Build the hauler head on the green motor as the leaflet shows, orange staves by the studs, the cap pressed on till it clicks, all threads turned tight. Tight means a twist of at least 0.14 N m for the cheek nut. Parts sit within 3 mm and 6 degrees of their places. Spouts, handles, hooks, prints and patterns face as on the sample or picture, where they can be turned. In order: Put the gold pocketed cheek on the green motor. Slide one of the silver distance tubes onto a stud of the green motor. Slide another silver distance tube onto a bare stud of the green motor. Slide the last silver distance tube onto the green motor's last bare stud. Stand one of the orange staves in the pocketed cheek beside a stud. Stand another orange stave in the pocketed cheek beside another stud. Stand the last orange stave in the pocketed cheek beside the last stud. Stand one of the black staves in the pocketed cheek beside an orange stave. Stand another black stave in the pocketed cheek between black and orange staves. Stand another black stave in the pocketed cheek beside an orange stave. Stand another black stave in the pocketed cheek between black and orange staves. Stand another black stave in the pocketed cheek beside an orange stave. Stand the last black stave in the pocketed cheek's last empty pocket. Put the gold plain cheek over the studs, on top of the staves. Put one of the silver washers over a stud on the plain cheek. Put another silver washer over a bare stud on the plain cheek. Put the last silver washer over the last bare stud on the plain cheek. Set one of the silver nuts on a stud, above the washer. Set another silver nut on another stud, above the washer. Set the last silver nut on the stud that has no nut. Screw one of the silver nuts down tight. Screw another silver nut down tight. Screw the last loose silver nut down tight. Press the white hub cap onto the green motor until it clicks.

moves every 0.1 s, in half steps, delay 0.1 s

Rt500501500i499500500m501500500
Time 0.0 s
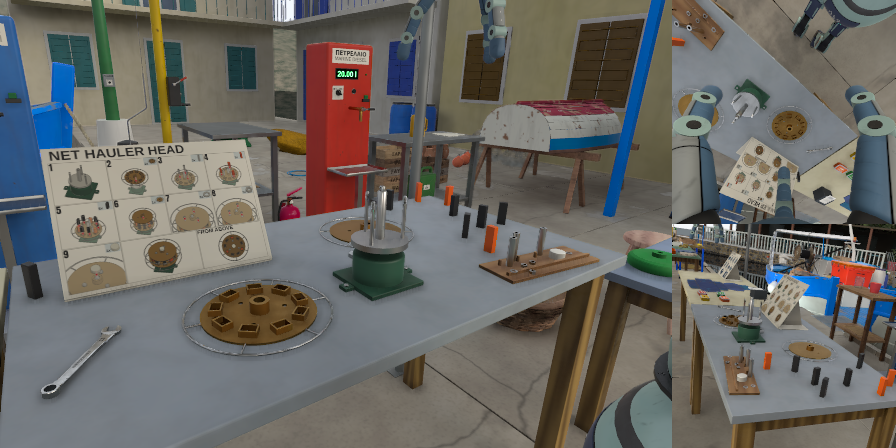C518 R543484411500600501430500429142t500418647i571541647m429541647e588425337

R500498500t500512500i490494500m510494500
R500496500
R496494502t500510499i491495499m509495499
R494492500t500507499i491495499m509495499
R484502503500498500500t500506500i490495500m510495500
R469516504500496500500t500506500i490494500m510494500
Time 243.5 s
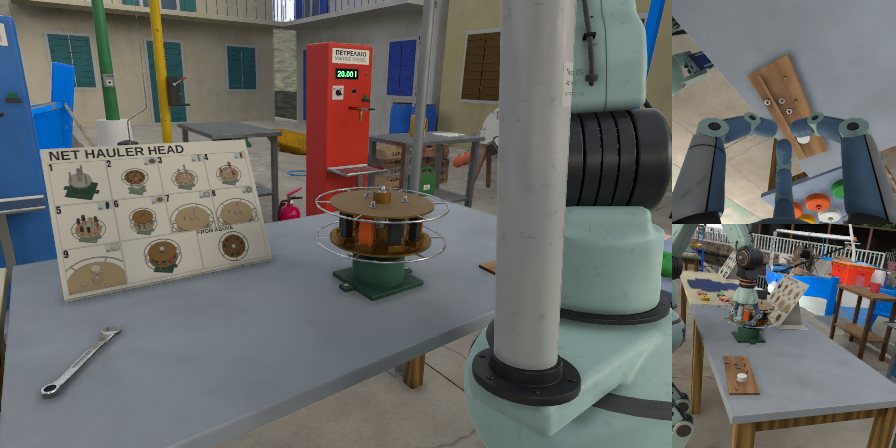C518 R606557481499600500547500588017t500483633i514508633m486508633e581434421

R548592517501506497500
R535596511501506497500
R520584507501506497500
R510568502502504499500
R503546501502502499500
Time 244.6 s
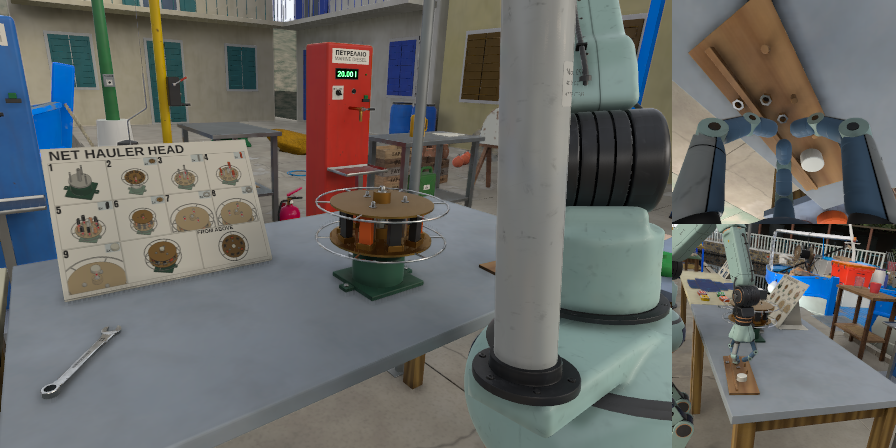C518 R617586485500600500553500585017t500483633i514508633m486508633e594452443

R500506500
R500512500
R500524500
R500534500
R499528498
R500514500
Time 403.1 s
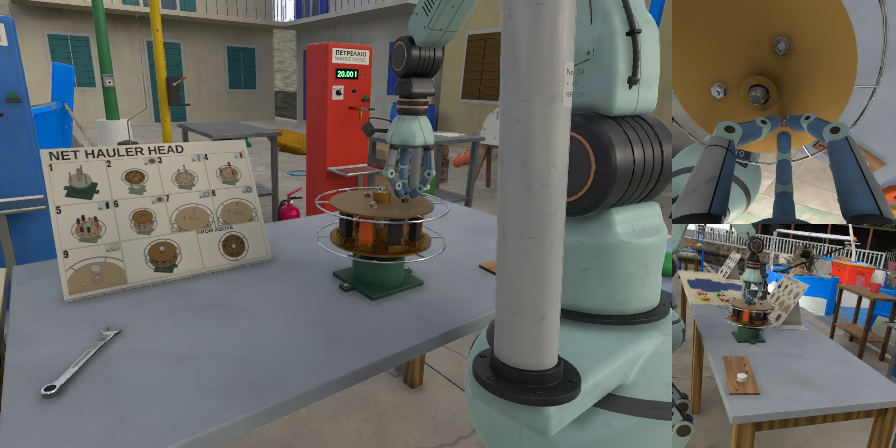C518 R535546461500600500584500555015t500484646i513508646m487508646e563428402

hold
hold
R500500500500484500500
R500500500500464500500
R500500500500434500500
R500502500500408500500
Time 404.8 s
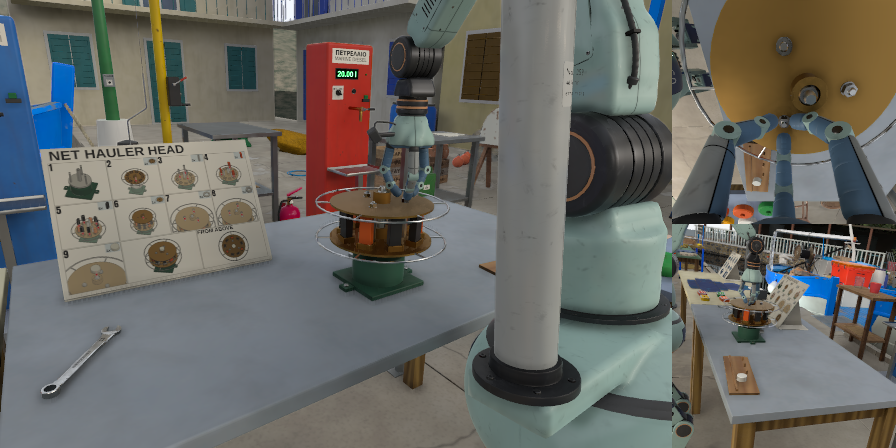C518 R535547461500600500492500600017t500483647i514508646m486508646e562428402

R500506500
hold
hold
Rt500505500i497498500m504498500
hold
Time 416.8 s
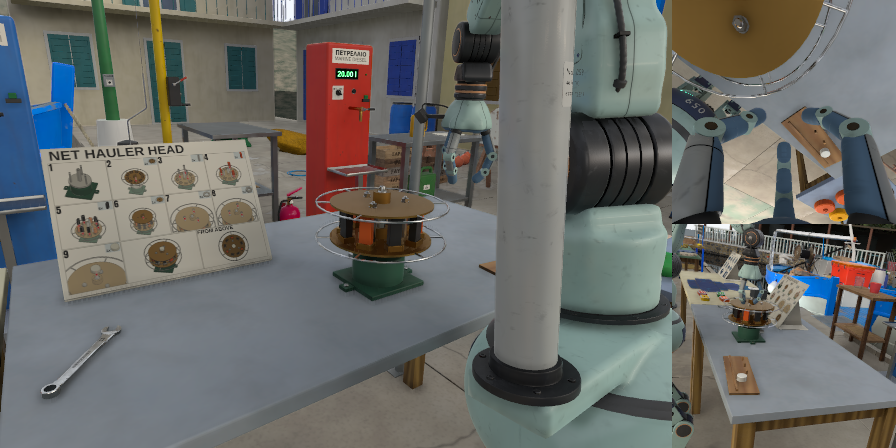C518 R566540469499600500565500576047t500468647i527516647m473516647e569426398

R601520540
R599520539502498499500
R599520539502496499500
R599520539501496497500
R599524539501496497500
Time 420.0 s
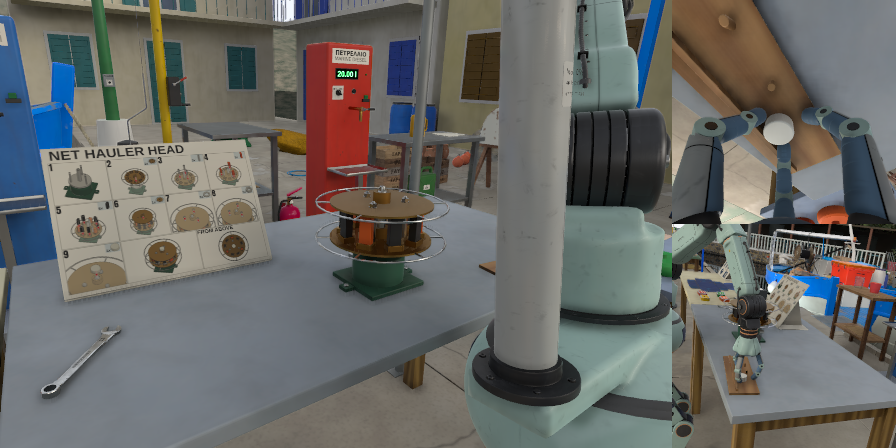C518 R635590497500600500558500582047t500468647i527516647m473516647e604463448

Rt500505500i496497500
Rt500505500i495498500m505497500
Rt500499500i495498500m500499500
Rt500499500i495498500
Ri495497500m499500499
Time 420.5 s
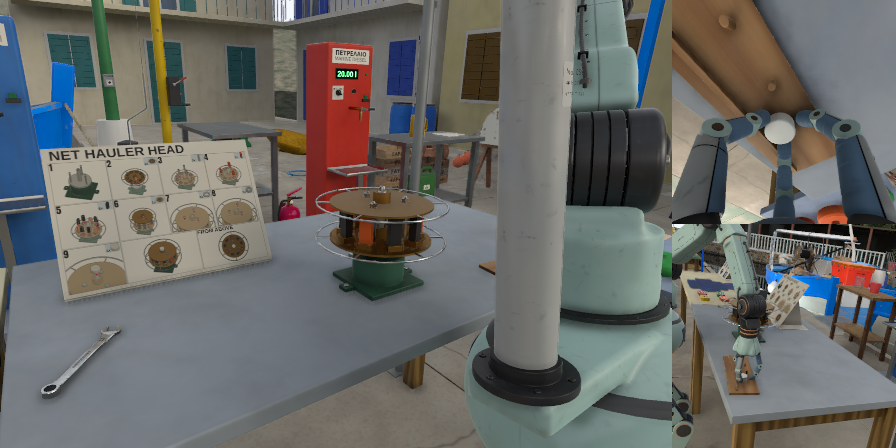C518 R635590497500600500558500582036t500473647i520512647m477514647e604463448

Ri496497500
Ri496497500
Ri495497500
Ri495497500
Rt500505498i494497497m505497498
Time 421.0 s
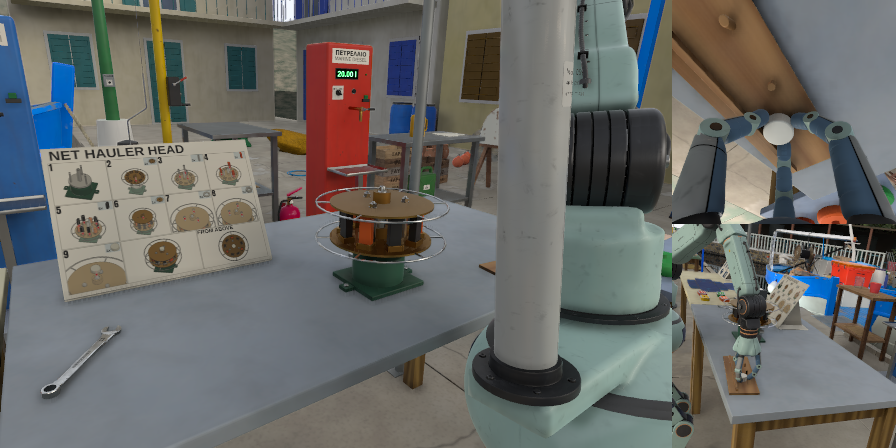C518 R635590497500600500558500582033t500472647i515508647m476514647e604463448

Rt500513495i487492491m515491493
Rt500519492i480488485m523487488
Rt500518493i479488486m524486488
Ri480489487m523487488
hold
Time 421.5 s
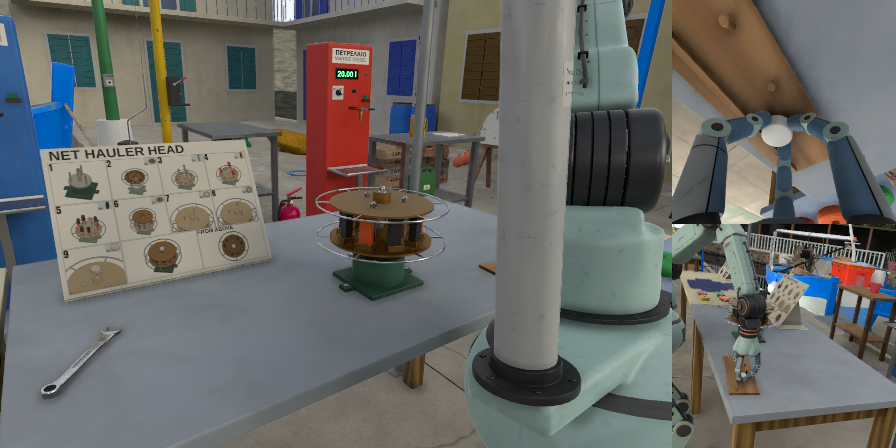C518 R635590497500600500558500582027t500475646i512506645m478513646e604463448

Rt500517492i480490487
hold
R500494500
R500480500
R497464499
R495448498
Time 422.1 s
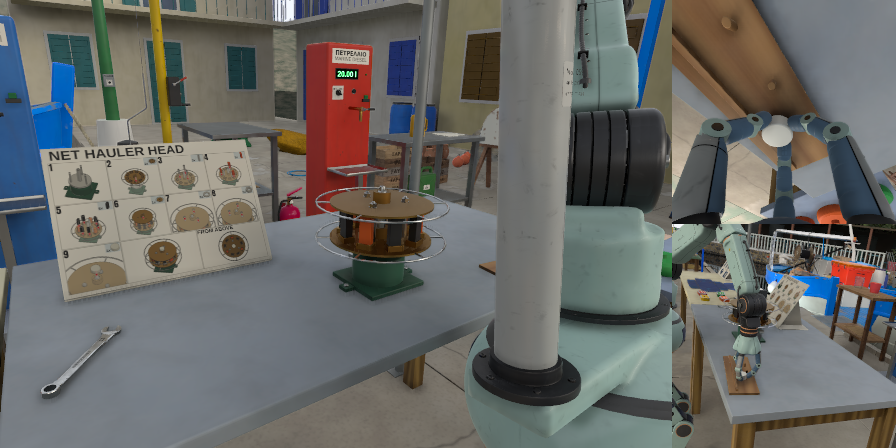C518 R635588497500600500558500582027t500476645i512506645m478514646e604462448

R481434495t500517493i480491488m523486488
R458424487
R436426481
R419438478497500499500t500518492i479490486m525485486
R414450475t500520491i476488484m528483484
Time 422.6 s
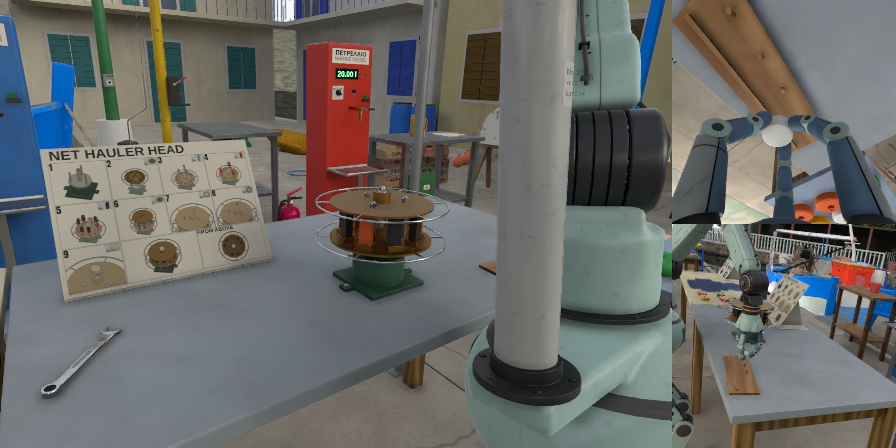C518 R626570494500600501558499582027t500476646i512507645m478514646e595449438

R409456473t500523489i474486481m530482481
R409458473t500524488i472486480m532481480
R407458474m532481479
R409458473
R407458474
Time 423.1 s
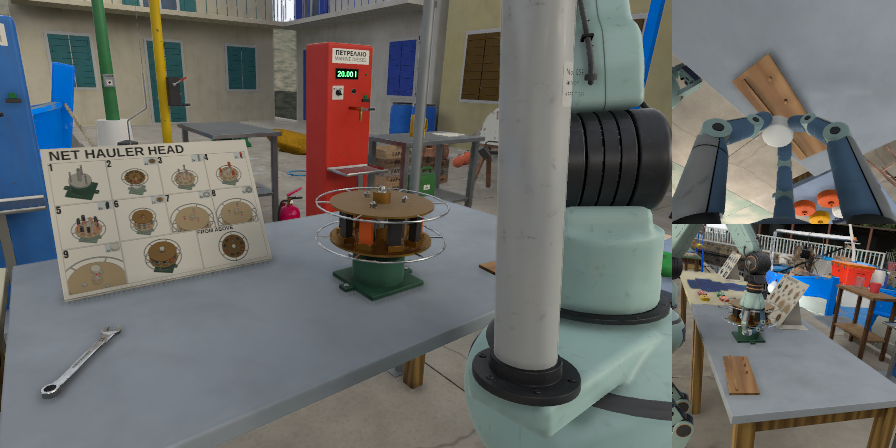C518 R602557487501600500558500582026t500476645i512507645m478514646e581437426

R407458474
R409458473
R409458475498500501500
R407458476
R409460475
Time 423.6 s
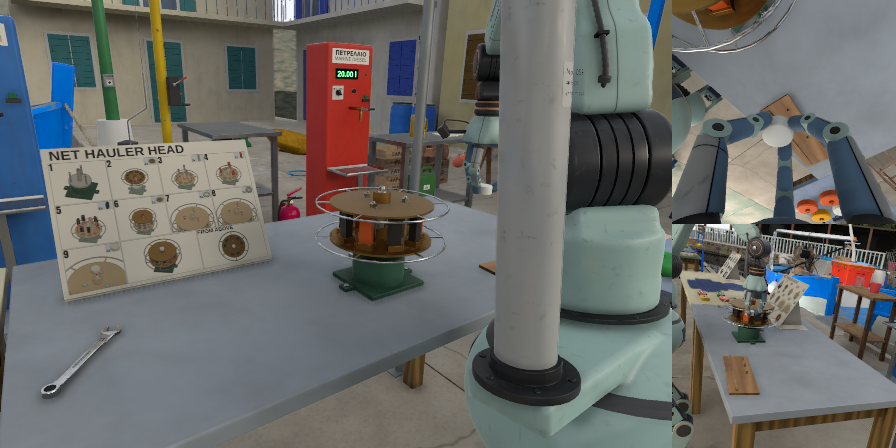C518 R576546479501600500558500582026t500476645i512507645m478514646e570430411

R409458473
R409458473
R407458476500502500500i472487480m532480479
R407460476
R405464475498500501500
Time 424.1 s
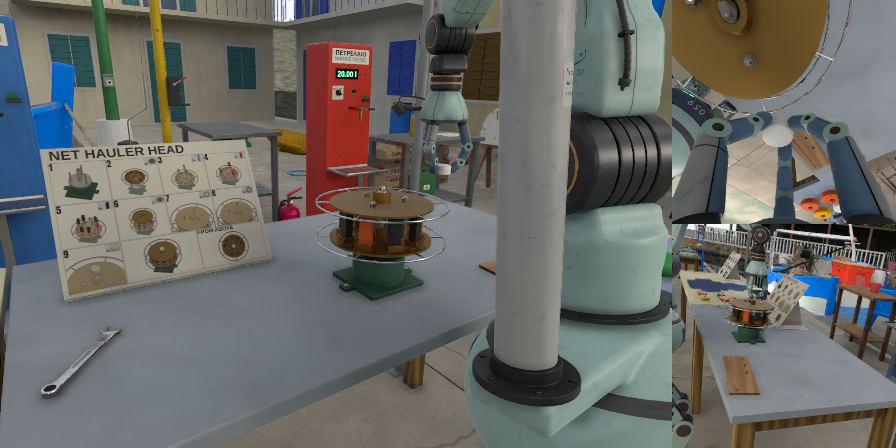C518 R551534471502600500558499581026t500476645i511507645m478514646e566426400

R407472474
R414488475
R429506480
R452520488i472488481
R469530493t500521490i475490484m529481481
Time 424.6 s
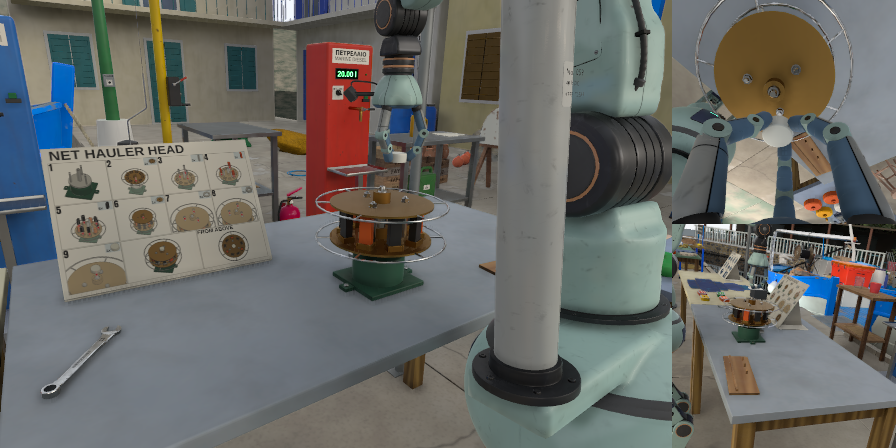C518 R527529464502600499558499581026t500476645i511507645m478514646e564426398

R482536494t500516493i481493490m524485487
R490534496i481493489
R495528498
R500518500
R500508500
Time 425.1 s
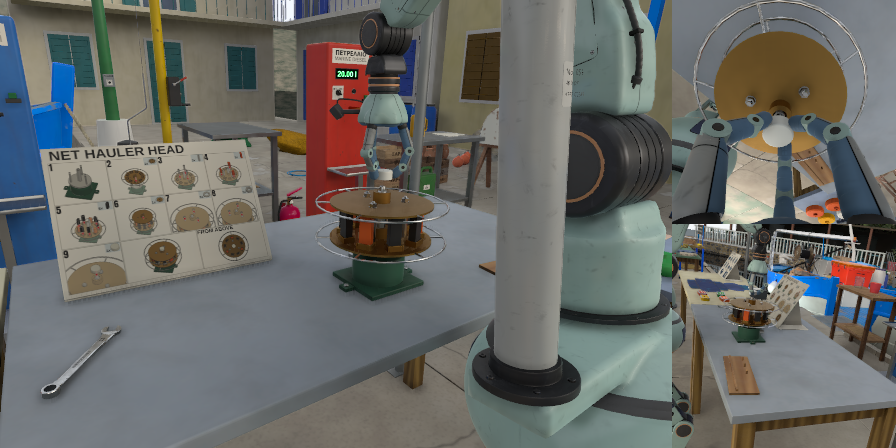C518 R522538462501600499558500581027t500476645i512508645m478514646e560428402

hold
R500500500
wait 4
R500502500
R500504500502500499500
R500506500504500498500
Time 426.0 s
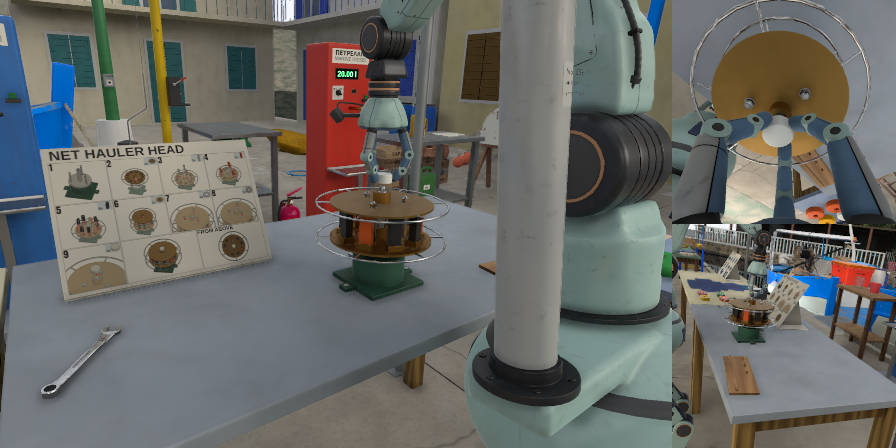C518 R522539462501600499558500581027t500476645i512508645m478514646e560428403

R499506498504500498500
R499508498
R500508500502500499500
R500510500i480494489m525485486
R500510500
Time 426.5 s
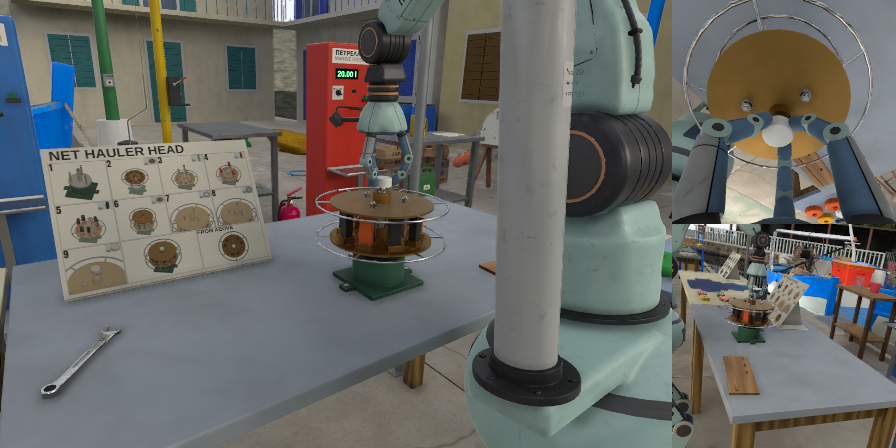C518 R522541462502600501558497581027t500476645i512508645m478514646e559428403

R500508500
R500510500
R500508500
R500500500
Rt500518492i477492487m528483483
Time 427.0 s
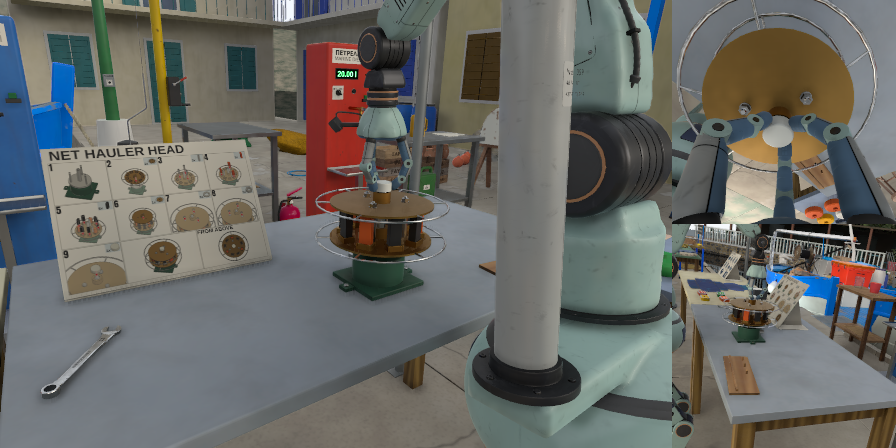C518 R522543462502600502558497581027t500476645i512508646m478514646e559429404

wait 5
R500506500t500515493i480494489m525485485
R500510500
R502514499t500517493i479493488m527484484
R502518499t500519491i476491485m529482481
R500522500t500521490i473489483m532481479
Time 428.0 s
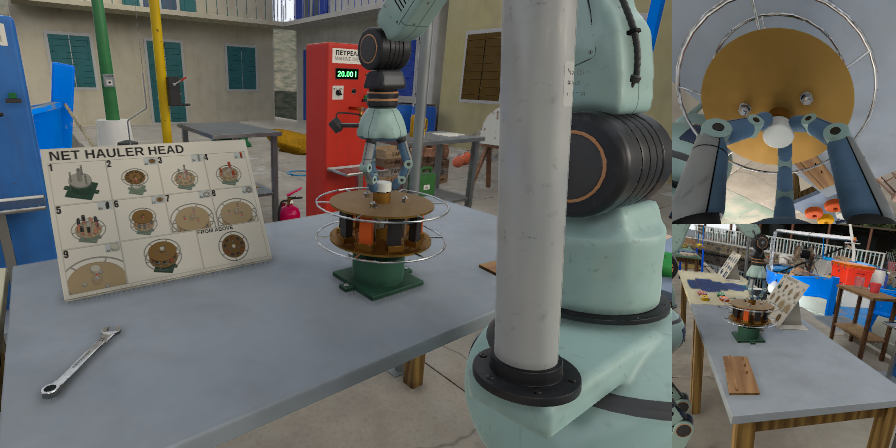C518 R522543462502600502558497581027t500477645i512508645m478514645e559429404

R500524500t500523488i472483477m531481481
R502524499i473483478
hold
hold
R502516499
R502510499
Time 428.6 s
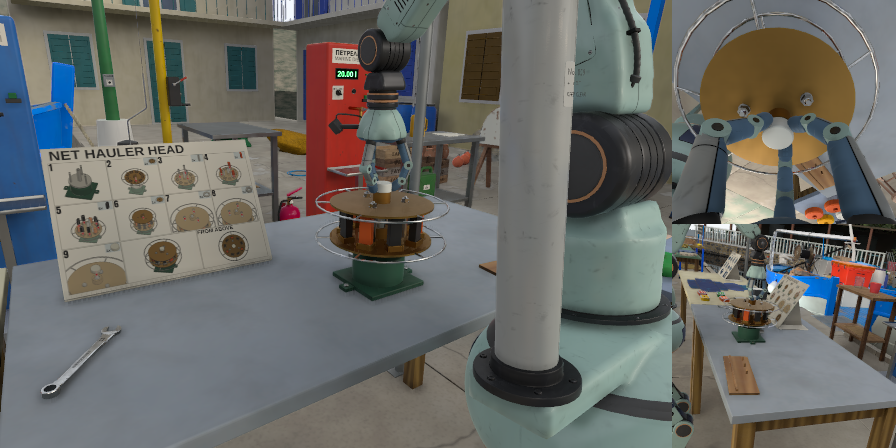C518 R522544462502600502558497581026t500477644i511507644m478515645e558429404

R500504500
R500498500
R502498499
Rt500521490i475485481m528482483
R500498500t500522490i474485480m529482483
Rt500523488i473484478m531481481
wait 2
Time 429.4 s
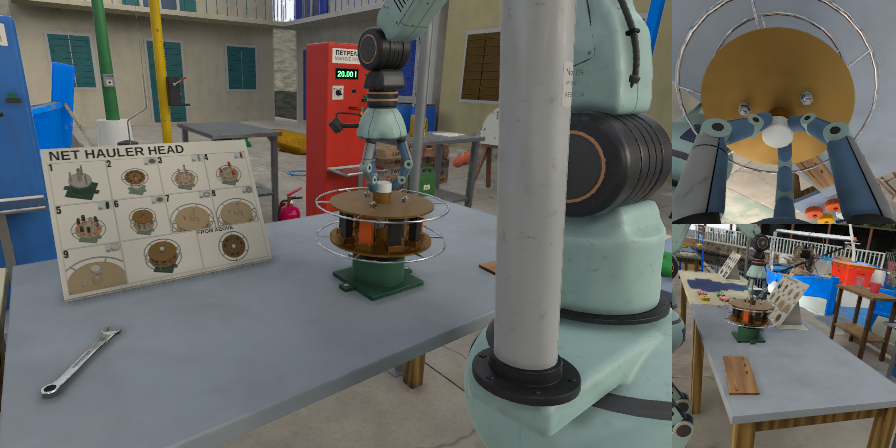C518 R522543462502600502558497581026t500477645i511506645m478514645e559429404

R500496500
hold
hold
R500500500
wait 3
Rt500515494i482490489m520488491
Rt500503499i497498498m504498499
Rt500498500i501501500m499501500
Rt500496500i503502500m497502500
Rt500496500i503502500m497502500
hold
Rt500499500i507504500m499500500
Ri510506501
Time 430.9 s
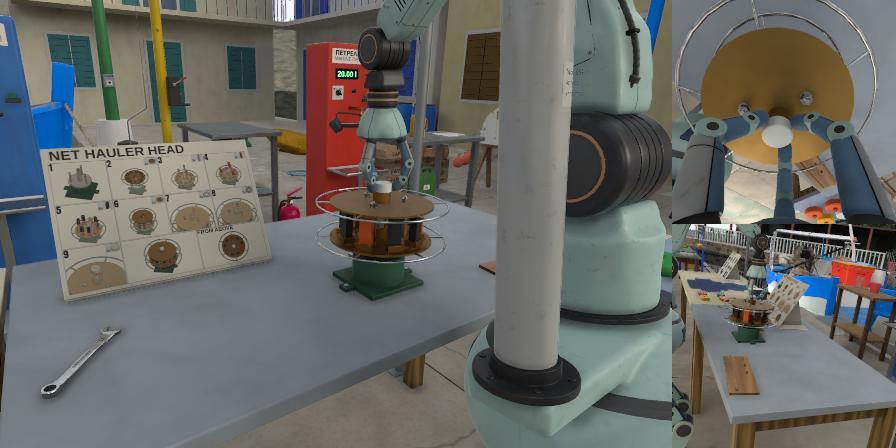C518 R522543463502600502558497581036t500471645i515509645m474517646e559429404

Rt500499501i510505501m500499501
Rt500498501i507504501
R500496500t500489501i511506501m492504501
R500484500t500487500i512507500m489505500
R500470500t500489500i510506500
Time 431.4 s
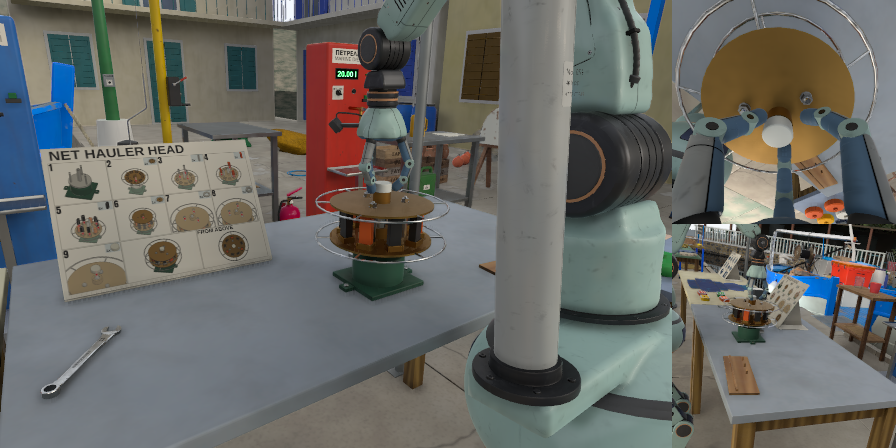C518 R522543462502600502558497581048t500468646i527516646m472517647e559429404

R501458497
R501444497
R503430497
R503426497
R502434495
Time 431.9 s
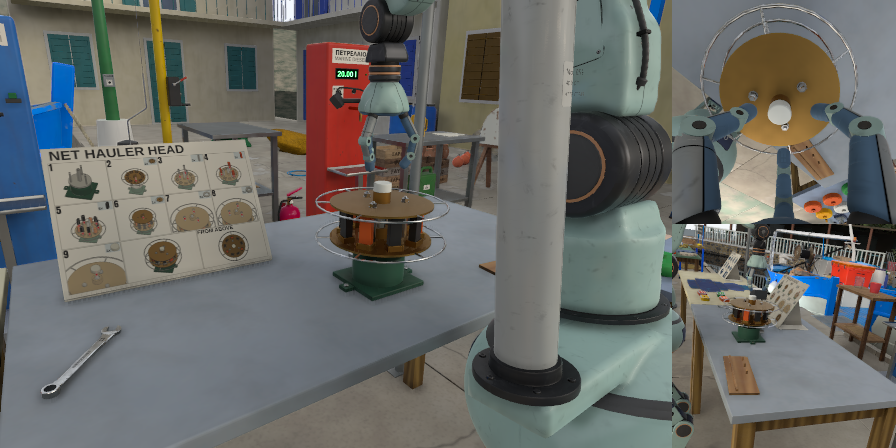C518 R523530462502600502558497581070t500457646i537521646m463521647e563426397

R502446495
R501462497
R500476500
R500486500
R500494500
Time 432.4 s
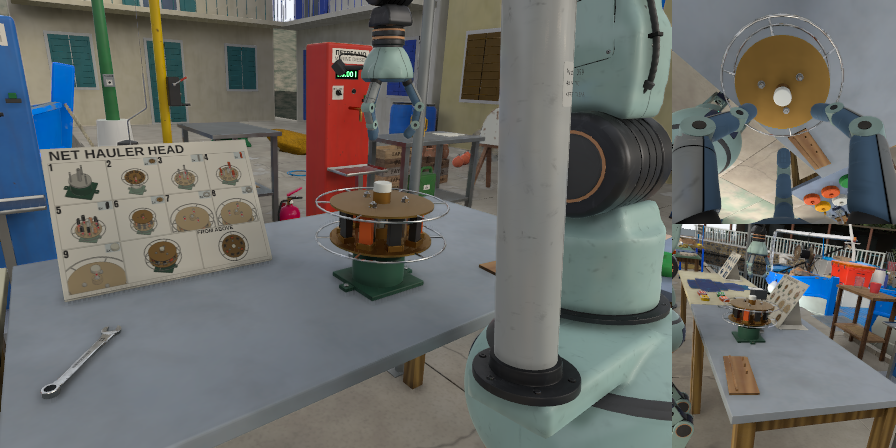C518 R523516461502600502558497581070t500457646i537521646m463521647e566425392

hold
hold
hold
hold
hold
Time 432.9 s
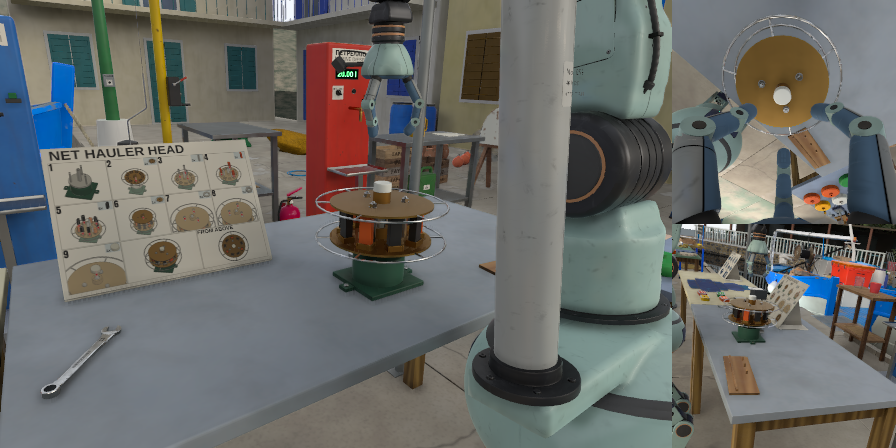C518 R523515461502600502558497581070t500457646i537521646m463521647e567425392

hold
hold
hold
hold
hold
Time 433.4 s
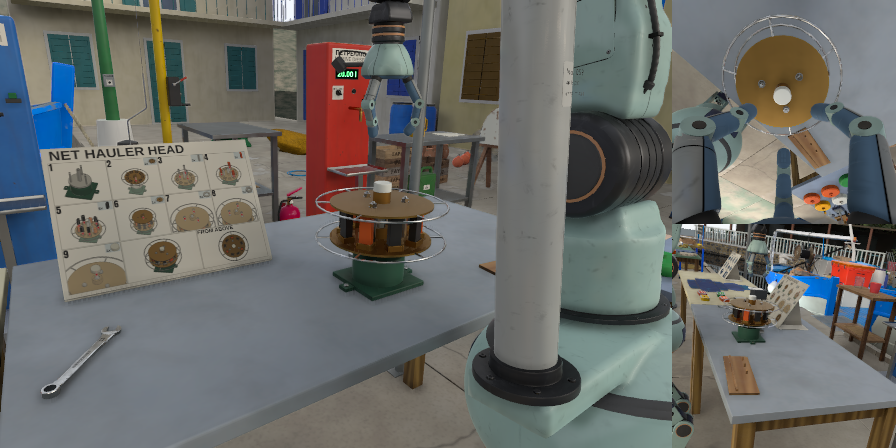C518 R523516461502600502558497581070t500457646i537521646m463521647e567425392

done
